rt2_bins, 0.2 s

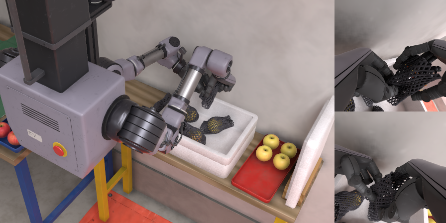R 602 -166 219, -14 24 -96, 97 -16 -18, 54, tips 15 14 125, 24 82 126, 5 84 126, -11 40 66, -27 37 60. L 607 -139 193, -57 -77 -28, -80 46 38, 5, tips 15 -36 124, 21 -56 125, 5 -56 125, -11 -40 65, -27 -38 59. Base. Camera -653 -692 1376, 63 36 -69, 53 -85 3

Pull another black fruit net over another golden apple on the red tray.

0 128 128 128 128 128 128 160 128 132 128 128 123 128 128 122 128 128 128 128 128 128 128 128 128 128 128 128 128 245 128 128 128 128 128 128 128 128 128 128 128 128 128 128 128 128 128 128
